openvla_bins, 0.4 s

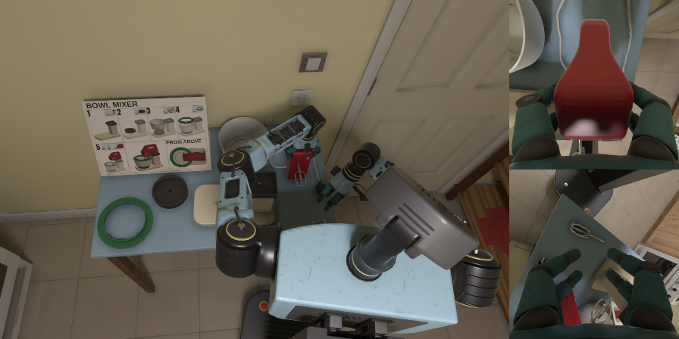R 244 104 1197, -38 65 66, -66 31 -68, 35, tips 18 -26 131, 19 26 131, -19 26 131, -19 -26 131. L 165 -64 1304, -5 40 91, 99 -8 8, 66, tips 19 40 131, 19 -42 131, -19 -42 131, -19 41 131. Base. Camera 1244, 4 -49 -87

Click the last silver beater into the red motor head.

136 148 132 150 116 74 81 128 128 128 128 128 128 128 128 128 128 128 128 128 128 128 128 128 128 116 128 128 128 128 128 128 128 128 128 128 128 128 128 128 128
